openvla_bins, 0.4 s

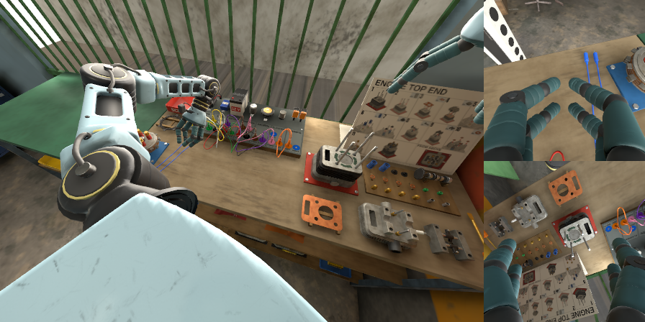R 354 -118 298, 0 59 81, -74 -55 40, 112, tips 19 -66 131, 19 66 131, -19 66 131, -19 -66 131. L -216 -73 635, -42 89 17, -83 -45 33, 9, tips 18 13 131, 19 -13 131, -19 -13 131, -19 13 131. Base. Head 43 54. Camera 1398, 0 -59 -81

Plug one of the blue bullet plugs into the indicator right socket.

128 128 128 128 128 128 255 128 128 128 128 128 128 128 128 128 128 128 128 70 164 121 114 124 141 22 128 128 128 128 128 128 128 128 128 128 128 128 128 128 128 128 128
